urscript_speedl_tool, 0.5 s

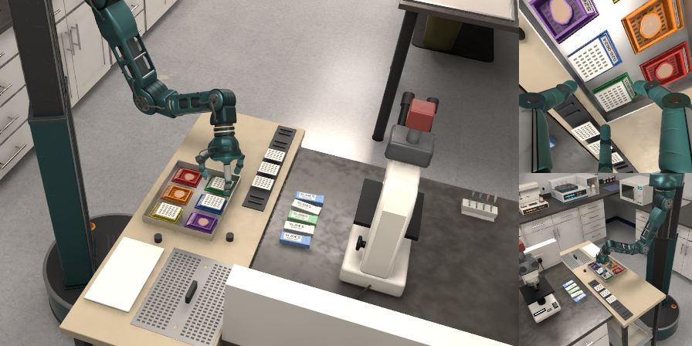R -15 1177 1290, 0 100 0, -24 0 97, 95, tips 0 -56 152, 48 28 153, -48 28 153. Base. Camera 2136, 5 66 75, 100 -8 0

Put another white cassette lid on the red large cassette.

speedl(in_tool([-0.211, 0.083, 0.000, 0.00, 0.00, 0.00]), a=5)
rq_move(90)
set_thumb([0.000, 0.000, 0.000])
set_index([0.000, 0.000, 0.000])
set_middle([0.000, 0.000, 0.000])
set_base([0.000, 0.000, 0.000])
